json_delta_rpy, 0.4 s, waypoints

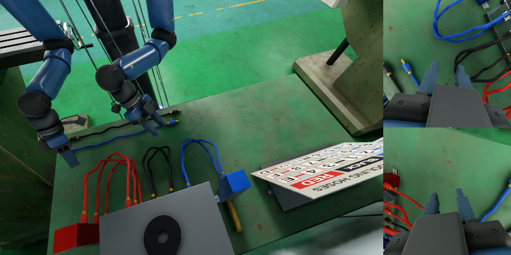R 438 -247 88, 48 -4 -88, -78 -48 -40, 36. L 433 81 137, 38 36 -85, 78 -62 9, 36. Base. Camera 764 126 667, -48 12 -87, 29 96 -4

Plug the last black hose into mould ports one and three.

{"right": {"position": {"x": -89.2, "y": -24.6, "z": -17.2}, "rotation": {"roll": -13.1, "pitch": 9.2, "yaw": -21.6}}, "left": {"position": {"x": -84.2, "y": 44.9, "z": -46.5}, "rotation": {"roll": -1.4, "pitch": -0.6, "yaw": 21.8}}}
